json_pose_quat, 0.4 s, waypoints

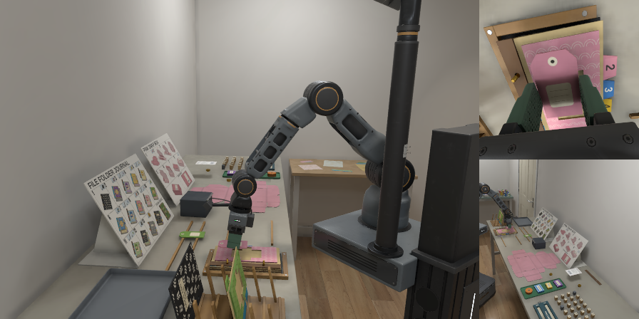R 302 407 74, 9 12 -99, 79 -62 0, 49. Base. Camera -596 1009 581, 80 -55 -22, -57 -82 1
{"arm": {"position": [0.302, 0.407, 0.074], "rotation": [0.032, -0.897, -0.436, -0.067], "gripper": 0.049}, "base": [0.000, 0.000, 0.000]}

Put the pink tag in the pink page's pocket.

{"arm": {"position": [0.282, 0.367, 0.067], "rotation": [0.029, -0.897, -0.436, -0.064], "gripper": 0.039}}
